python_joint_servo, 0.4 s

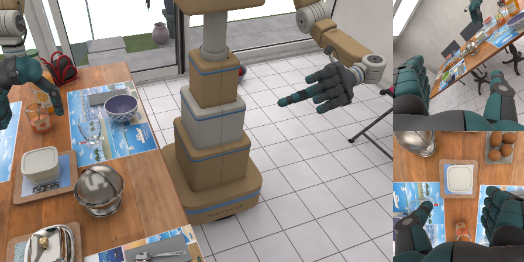R joints -43 92 87 -77 35 -110, 261 -723 962, 24 -6 -97, -2 -100 5, 130, tips 0 -80 180, 43 76 184, 14 76 184, -14 76 184, -43 76 184. L joints 25 13 64 97 -85 -44, 553 46 1030, 7 -99 -13, -74 4 -67, 156, tips 0 97 180, 43 -93 183, 14 -93 183, -14 -93 183, -43 -93 183. Torso joints 665. Camera 1179 -508 1576, -71 26 -66, 34 94 0
right.servo_j([-0.756, 1.610, 1.523, -1.351, 0.613, -1.920])
right.gripper.move(0.130)
right.move_thumb(0.000, -0.080, 0.180)
right.move_index(0.043, 0.076, 0.184)
right.move_middle(0.014, 0.076, 0.184)
right.move_ring(-0.014, 0.076, 0.184)
right.move_little(-0.043, 0.076, 0.184)
left.servo_j([0.432, 0.234, 1.109, 1.685, -1.476, -0.768])
left.gripper.move(0.156)
left.move_thumb(0.000, 0.097, 0.180)
left.move_index(0.043, -0.093, 0.183)
left.move_middle(0.014, -0.093, 0.183)
left.move_ring(-0.014, -0.093, 0.183)
left.move_little(-0.043, -0.093, 0.183)
torso.move(0.665)

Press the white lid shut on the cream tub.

finish()
